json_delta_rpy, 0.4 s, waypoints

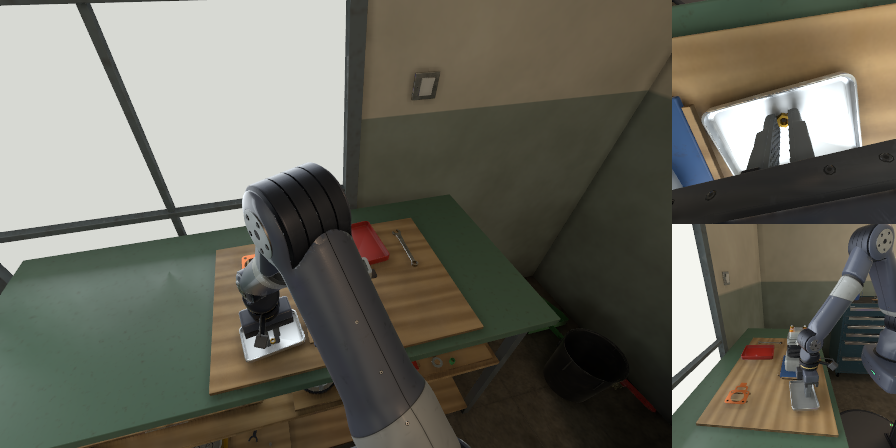R 455 189 30, -1 0 -100, -16 99 0, 12. Base. Camera 23 134 757, 73 -18 -65, -24 -97 0

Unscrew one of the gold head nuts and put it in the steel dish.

{"arm": {"position": {"x": -0.3, "y": 0.0, "z": 0.0}, "grip": 0.25}}
